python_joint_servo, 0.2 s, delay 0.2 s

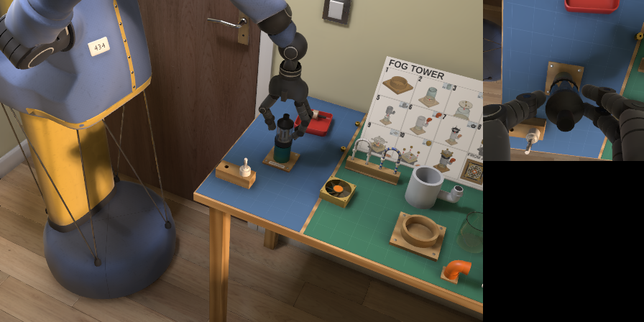R joints 141 -7 -147 105 -19 36 -172, 714 100 124, 1 1 -100, 98 20 1, 52, tips 0 -38 177, 15 36 178, -15 36 178. Torso joints 552. Base. Camera 1231 -1043 1059, -38 66 -65, 85 53 4
arm.servo_j([2.458, -0.131, -2.557, 1.824, -0.335, 0.626, -3.007])
arm.gripper.move(0.052)
arm.move_thumb(0.000, -0.038, 0.177)
arm.move_index(0.015, 0.036, 0.178)
arm.move_middle(-0.015, 0.036, 0.178)
torso.move(0.552)
base.move(0.000, 0.000, 0.000)

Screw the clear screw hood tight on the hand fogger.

arm.gripper.move(0.041)
arm.move_thumb(0.000, -0.033, 0.177)
arm.move_index(0.015, 0.031, 0.178)
arm.move_middle(-0.015, 0.031, 0.178)
